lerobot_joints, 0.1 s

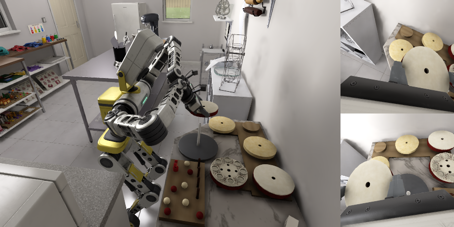R joints 118 39 -89 123 76 -79 -107, 450 -75 194, 67 17 -72, 25 -97 1, 0. L joints 146 20 -112 122 -87 79 110, 410 73 194, 67 18 -72, 26 -97 0, 0. Torso joints 310. Base. Camera 410 -855 676, -15 83 -53, 98 18 0
{"right_j1.pos": 117.5, "right_j2.pos": 39.3, "right_j3.pos": -89.0, "right_j4.pos": 122.9, "right_j5.pos": 76.2, "right_j6.pos": -79.2, "right_j7.pos": -107.4, "right_grip.pos": 0, "left_j1.pos": 145.8, "left_j2.pos": 19.5, "left_j3.pos": -111.8, "left_j4.pos": 121.6, "left_j5.pos": -86.9, "left_j6.pos": 79.1, "left_j7.pos": 109.8, "left_grip.pos": 0, "t1.pos": 309.9, "forward.pos": 0.0, "left.pos": 0.0, "turn_left.pos": 0.0}

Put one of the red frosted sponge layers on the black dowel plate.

{"right_j1.pos": 117.6, "right_j2.pos": 39.3, "right_j3.pos": -89.0, "right_j4.pos": 122.9, "right_j5.pos": 76.2, "right_j6.pos": -79.1, "right_j7.pos": -107.4, "right_grip.pos": 0, "left_j1.pos": 145.8, "left_j2.pos": 19.5, "left_j3.pos": -111.8, "left_j4.pos": 121.6, "left_j5.pos": -87.0, "left_j6.pos": 79.1, "left_j7.pos": 109.8, "left_grip.pos": 1, "t1.pos": 309.9, "forward.pos": 0.0, "left.pos": 0.0, "turn_left.pos": -1.2}
